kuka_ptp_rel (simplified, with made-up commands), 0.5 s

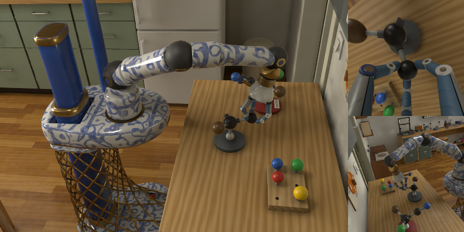R joints -148 -59 -120 72 -46 91 -8, 561 -33 134, -27 -6 -96, 80 55 -26, 33, tips 0 -20 144, 22 15 145, -22 15 146. Torso joints 537. Base. Camera 531 -1167 1001, -18 78 -60, 98 17 -7

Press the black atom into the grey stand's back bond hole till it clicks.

PTP_REL {A1 -1.53, A2 -0.97, A3 -0.27, A4 -3.39, A5 -0.31, A6 1.57, A7 -0.98}
GRIP(18.3)
SET_thumb({thumb_x 0.0, thumb_y -0.1, thumb_z -1.2})
SET_index({index_x 0.3, index_y 1.1, index_z 0.1})
SET_base({forward -0.4, left -0.1, turn_left -0.02})
